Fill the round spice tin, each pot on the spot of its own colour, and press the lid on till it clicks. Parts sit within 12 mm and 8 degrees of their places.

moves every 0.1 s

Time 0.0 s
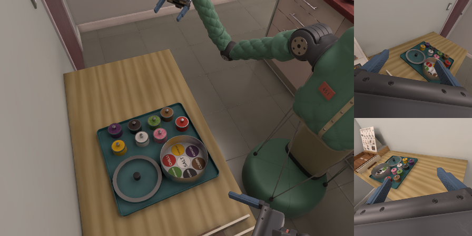C555 R487660501448532421416501555110e580749550 L525653287418533546550503587110e672700226

R502498499500500500490 L502499500
R500500495501501499500
R498503487502503497480
R496507477504505495500
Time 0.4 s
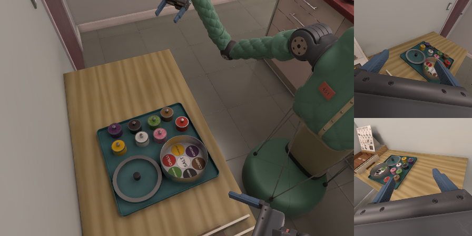C555 R486661498447534422418502557090e580748551 L525653287418533546550503587110e672700226

R495511468506507493491
R494514461507508492500
R495517456507509491490
R497519454507510490500
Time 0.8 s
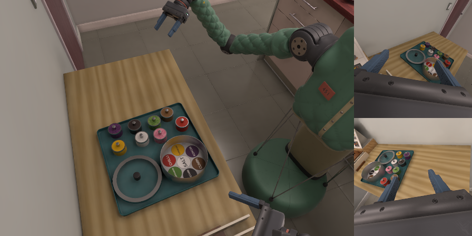C555 R483669480443550434427506568071e579742556 L525653287418533546550503587110e672700226

R499519454508510490490
R501520454508509490500e481465513
R503520455507509490490e477462510
R504521455507509490500e474456509
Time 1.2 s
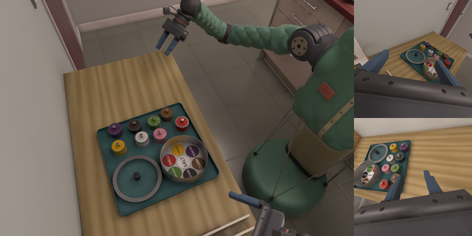C555 R483678459444566449438508578051e572727562 L525653287418533546550503587110e672700226

R505521456507509491500e471451507
R507519462507508492491e471455502
R507516469505507493500e475457501
R506514474504506494500
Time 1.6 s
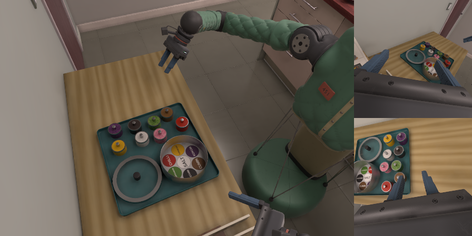C555 R484686445447575461448507585042e561708564 L525653287418533546550503587110e672700226

R506515476504505494490e472502476
R507518472505506493500e465520460
R507521469506507492500
R509525466507508491500e464520452 L501498499
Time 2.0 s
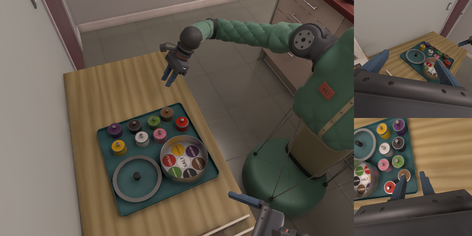C555 R487697431453584474459505591032e549711552 L525653287418533546550503587110e672700226

R511530465507509490500e467507459
R510533468507509491500e472494470
R508532477506508492500e479489480
R505528486504505494500e487495487
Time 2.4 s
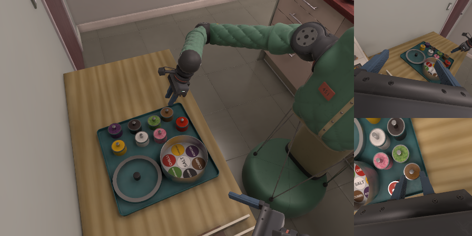C555 R490711419462592488471500596032e537710540 L525653287418533546550503587110e672700226

R502522493e496503493
R501513497
hold
hold
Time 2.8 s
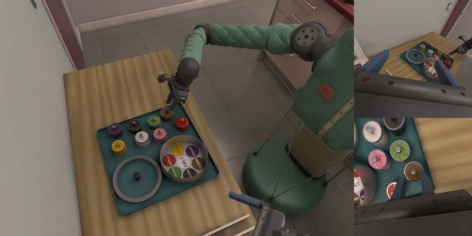C555 R490716418463592489471500596032e537710539 L525653287418533546550503587110e672700226

hold
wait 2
R501497500
hold
hold
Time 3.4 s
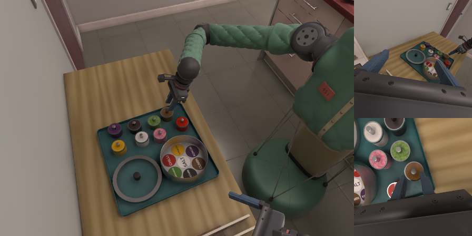C555 R490716418463592489471500596032e537710539 L525653287418533546550503587110e672700226

hold
Re497496499
Re496486503
Re496480505
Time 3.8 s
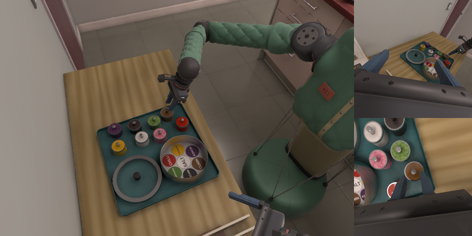C555 R490716418463592489471500596032e536706540 L525653287418533546550503587110e672700226

Re496480505
Re496481504
Re496481503
Re496481502
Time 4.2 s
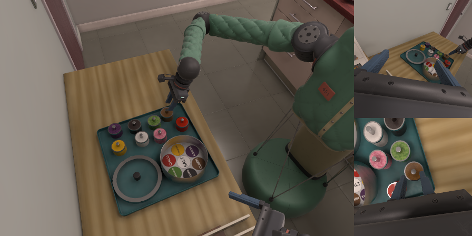C555 R490716418463592489471500596032e535697543 L525653287418533546550503587110e672700226

Re496483501
hold
hold
hold
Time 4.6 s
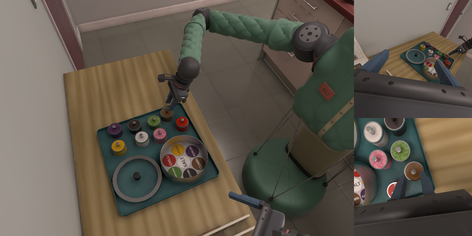C555 R490716418463592489471500596032e535692545 L525653287418533546550503587110e672700226

R499506501
R496514500
R494517499
R494515499e498505495
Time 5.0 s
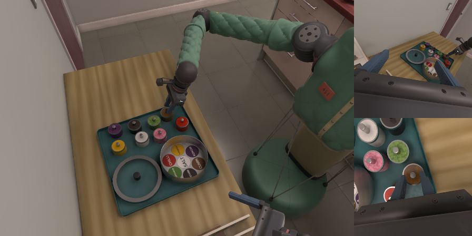C555 R488722417463592489471500596032e536693545 L525653287418533546550503587110e672700226

R496510499
R499505499
hold
R501499500
R501499500500500500474
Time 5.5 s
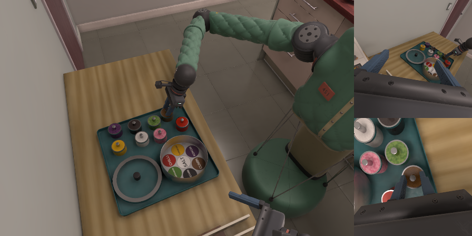C555 R487725417463592489471500596032e536694545 L525653287418533546550503587110e672700226

hold
hold
hold
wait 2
R501497500
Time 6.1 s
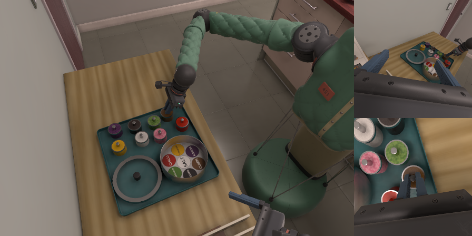C555 R487725417463592489471500596014e536694545 L525653287418533546550503587110e672700226

R501490500
R502481499
R505471494500499501500
R508465487500497501500
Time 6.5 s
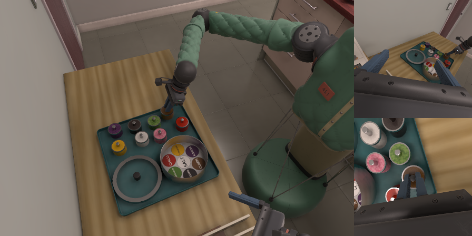C555 R488718416463592489471500596014e534692543 L525653287418533546550503587110e672700226

R514464476500495500500
R519469468500494500500
R523476462500492500500
R524483460500491500500e477504458
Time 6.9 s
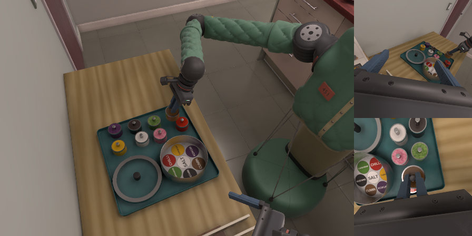C555 R495705403464592485462500592014e526693531 L525653287418533546550503587110e672700226

R525488458500491500500
R526492457500491500500
R526496457500491500500
R526499456499491500500
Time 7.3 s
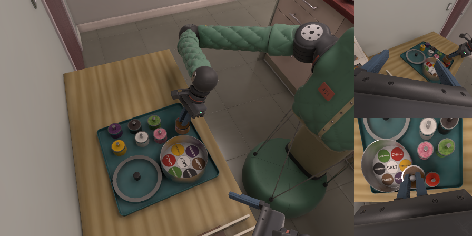C555 R506702384467592481449500586014e517695512 L525653287418533546550503587110e672700226

R526501458499491500500
R526503458500491500500
R523504462500492500500
R520505467499493500500
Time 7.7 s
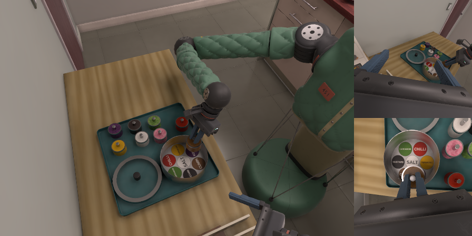C555 R516704366470592477439500579014e512699493 L525653287418533546550503587110e672700226

R515505476499494500500
R510503486500496500500
R505501494
hold
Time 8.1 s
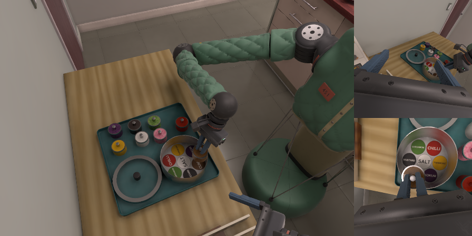C555 R521706358471592475434500575014e510701485 L525653287418533546550503587110e672700226

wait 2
R501498501
R501499501
R501507501
R501516502
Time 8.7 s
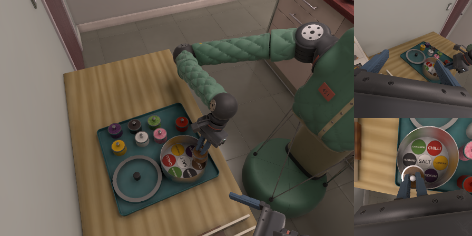C555 R521707358471592475434500575014e511702486 L525653287418533546550503587110e672700226

R501526502
R500531502
R500527502
R501520501
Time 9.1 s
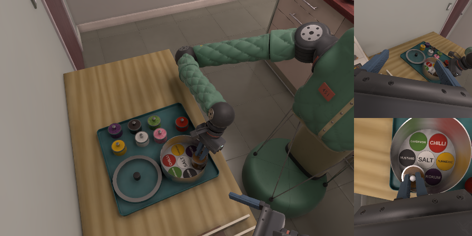C555 R521720358471592475434500575014e513708489 L525653287418533546550503587110e672700226

R501511501
R501505501500500500510
R500501501500500500508
R500500501
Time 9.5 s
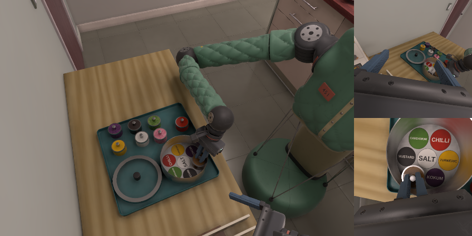C555 R521724358471592475434500575017e514710489 L525653287418533546550503587110e672700226

hold
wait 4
R501499502
hold
R500498502
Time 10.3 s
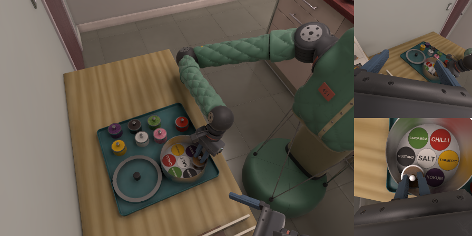C555 R521724358471592475434500575022e514710490 L525653287418533546550503587110e672700226

hold
hold
R501490501
R501479502e496490496
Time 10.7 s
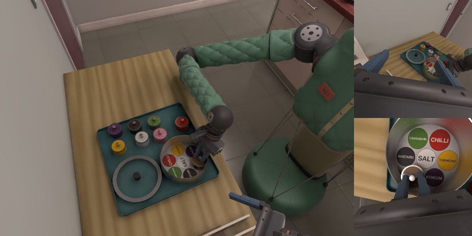C555 R521722358471592475434500575022e514709489 L525653287418533546550503587110e672700226

R500468505499501500500e495485497
R498463512499502500510e495482503
R494469528500505500500e499485518
R490478545500508500500
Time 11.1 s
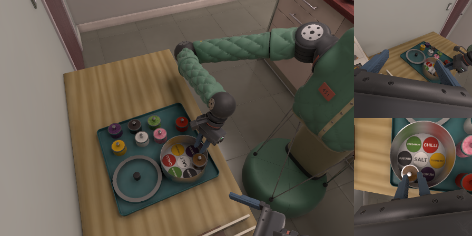C555 R520710362470592475436500577022e512701493 L525653287418532546550503587110e672700226

R489491554500510499500
R487500555500510499500
R486507554501510500500
R486511552501510500500
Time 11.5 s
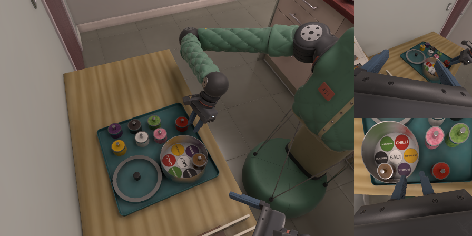C555 R514708387467592480449500586032e519698516 L525653287418533546550503587110e672700226

R486513545500509500500
R487515538500508500500
R490514526500505500500
R492510516501503500500
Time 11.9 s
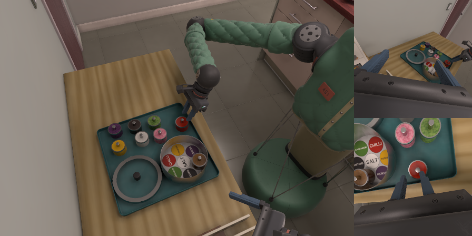C555 R509714402466592484459501591032e528697534 L525653287418533546550503587110e672700226

R496506508501502500500
R499501503500501500500
hold
hold
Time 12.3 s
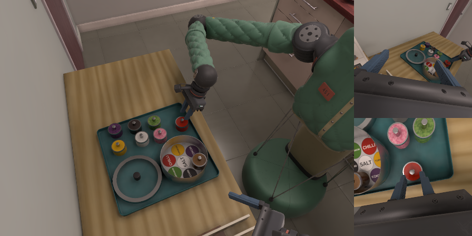C555 R507717406465593485461500592032e530696536 L525653287418533546550503587110e672700226

R502498500
hold
R502498499
hold
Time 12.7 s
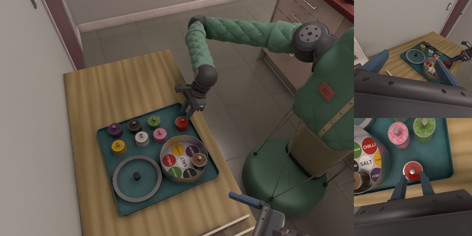C555 R507716405465593485461500592032e530696536 L525653287418533546550503587110e672700226

hold
hold
R498506499e499502497
R496513497
R495516497
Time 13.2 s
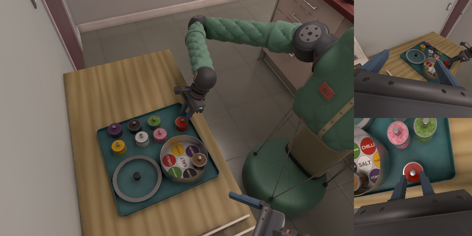C555 R506719405465593485461500592032e530697536 L525653287418533546550503587110e672700226

R495515497
R496510499
R499505500
R500501500
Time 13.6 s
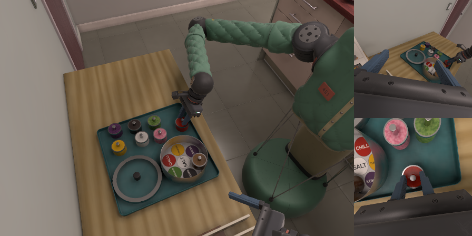C555 R504724404466593485461500592032e530699535 L525653287418533546550503587110e672700226

hold
R501498500500500500475
hold
hold
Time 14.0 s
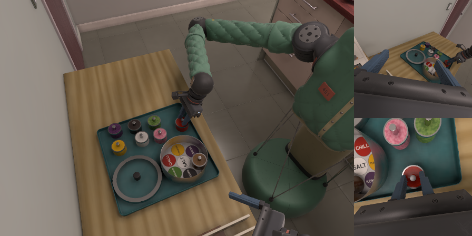C555 R504725404466593485461500592019e530699535 L525653287418533546550503587110e672700226

hold
R501499500
hold
R501497500
R501490500
R500481498
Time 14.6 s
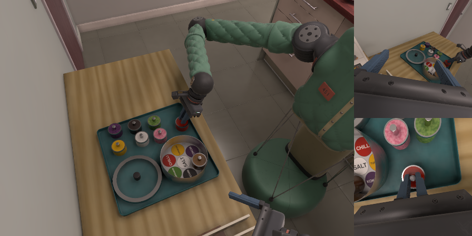C555 R504724404466593485461500592014e530699535 L525653287418533546550503587110e672700226

R499471493500499500500
R497465486500498500500
R493465476500497500500
R490468467500496500500
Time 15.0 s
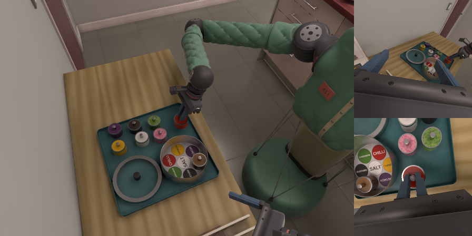C555 R502710398466593484458500591014e524697526 L525653287418533546550503587110e672700226

R488473460500495501500 L501499500
R487480456500494501500e478498451
R486488454500494500500
R486494453499494500500
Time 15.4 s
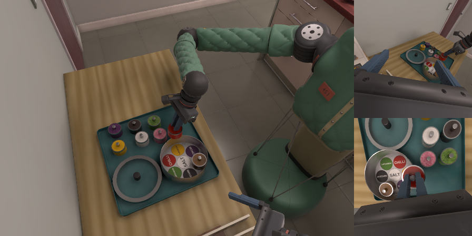C555 R497702381467593482452500588014e515695506 L525653287418533546550503587110e672700226

R488501459499494501500
R490506465499495501500
R493509476499497501500
R496509486500498500500
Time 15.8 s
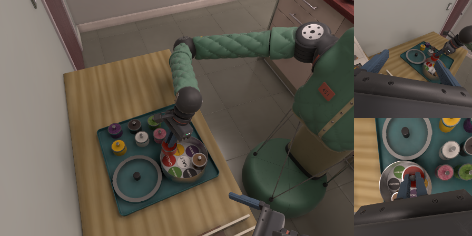C555 R491705363469593479445500583014e511697493 L525653287418533546550503587110e672700226

R498505495500499500500
hold
hold
R501498501
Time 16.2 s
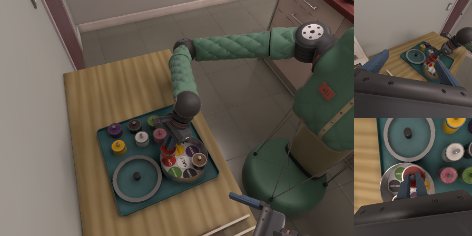C555 R491706361469593479444500583014e511698491 L525653287418533546550503587110e672700226

hold
hold
R500499502
R499499503
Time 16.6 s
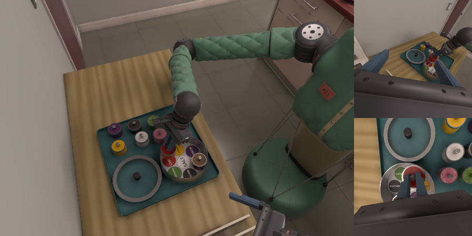C555 R490706361469593479444500583014e511698491 L525653287418533546550503587110e672700226

hold
hold
hold
R501507501
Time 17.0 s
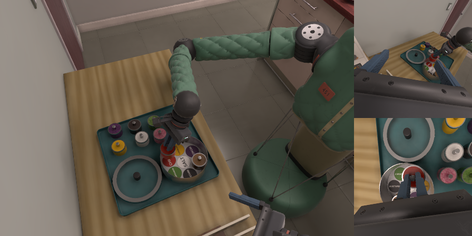C555 R490707362469593479444500583014e511698492 L525653287418533546550503587110e672700226

R501517501
R501526502
R501530502
R501527501
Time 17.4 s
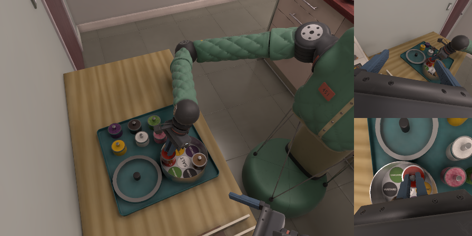C555 R490717362469593479444500583014e513703494 L525653287418533546550503587110e672700226

R501519501
R501510501
R500505501500500500510
R500501501500500500508
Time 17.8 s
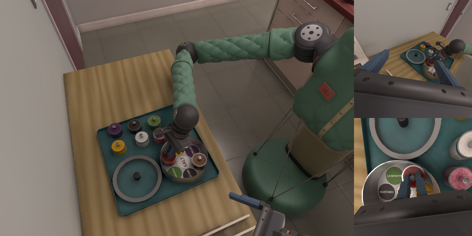C555 R490724362469593479444500583014e514706495 L525653287418533546550503587110e672700226

hold
hold
hold
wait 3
R501490501
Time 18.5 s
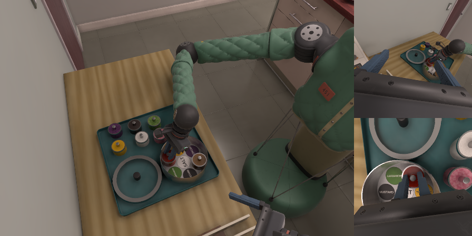C555 R490724362469593479444500583022e514706495 L525653287418533546550503587110e672700226

R501479501
R499468503
R494463507499501500510
R482471520499504501500
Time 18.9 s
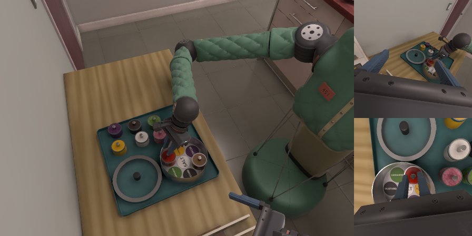C555 R490714362469593479444500583022e512701494 L525653287418533546550503587110e672700226

R470484532499507502500
R465500538499508502500
R464509538499508502500
R467514533499507502500
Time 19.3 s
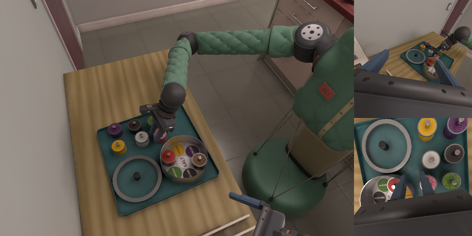C555 R475711378464591481454500589032e516699506 L525653287418533546550503587110e672700226

R472513526499505502500
R479511519500504501500
R486508512500503501500
R492503506
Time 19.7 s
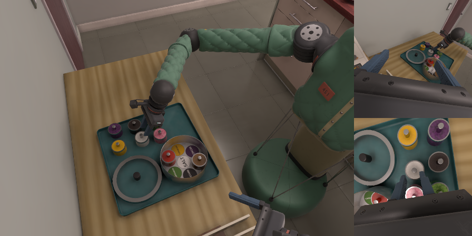C555 R465716386461591483460500592032e518700513 L525653287418533546550503587110e672700226

hold
hold
R502499500
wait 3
R502499500
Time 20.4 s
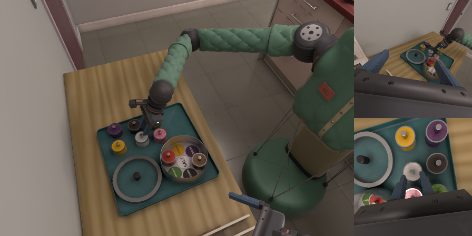C555 R464717387461591483460500592032e519700513 L525653287418533546550503587110e672700226

hold
R501498500
hold
hold
R498506499
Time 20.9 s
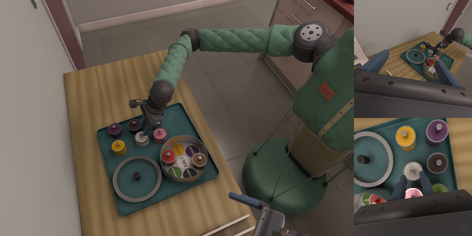C555 R464717386461591483460500592032e519700513 L525653287418533546550503587110e672700226

R495513497
R494516497
R494514498
R496509499
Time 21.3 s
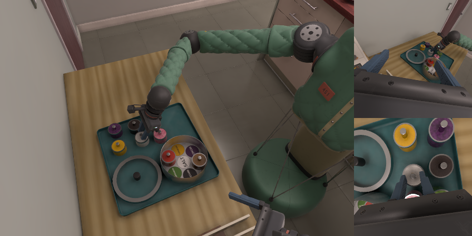C555 R462723385461591483460500592032e519702512 L525653287418533546550503587110e672700226

R498503500
R500500500
hold
R501499500500500500475
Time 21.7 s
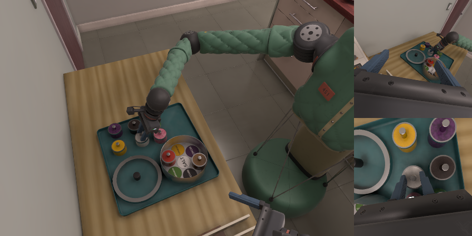C555 R461725385461591483460500592032e519703512 L525653287418533546550503587110e672700226

hold
hold
hold
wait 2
R501497501
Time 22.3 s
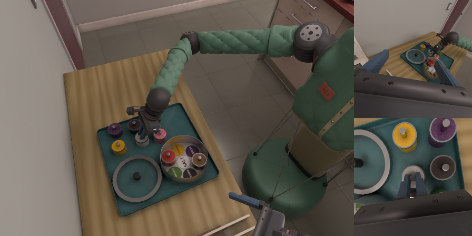C555 R461725385461591483460500592014e519703512 L525653287418533546550503587110e672700226

R501489501e497495497
R502479500
R507468497
R515462492500498500500
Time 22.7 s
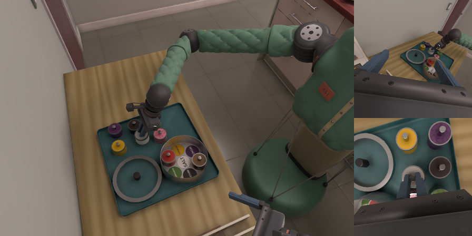C555 R462717384461591483460500592014e517699511 L525653287418533546550503587110e672700226

R526461486500496500500
R536467481500494500500
R544476476500493500500
R547485474500493500500
